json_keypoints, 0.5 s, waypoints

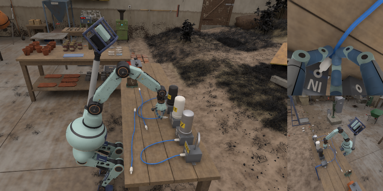R 504 -17 48, 7 0 -100, 0 100 0, 2, tips 0 -13 147, 7 6 145, -3 5 147. Base. Camera 155 -1310 1015, 13 86 -50, 99 -12 4
{"arm": {"points": [495.4, -17.3, 168.1, 503.9, -28.1, 48.4, 503.8, -6.0, 48.4], "thumb": [0.0, -12.7, 146.5], "index": [6.7, 5.5, 145.4], "middle": [-2.8, 5.0, 146.8]}, "base": [0.0, 0.0, 0.000]}

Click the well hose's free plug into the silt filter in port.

{"arm": {"points": [514.4, -15.1, 162.5, 522.5, -33.8, 42.7, 523.1, 3.8, 42.8], "thumb": [0.0, 7.8, 134.3], "index": [-15.4, -9.5, 128.3], "middle": [21.3, -12.0, 125.7]}, "base": [0.1, 0.0, 0.000]}
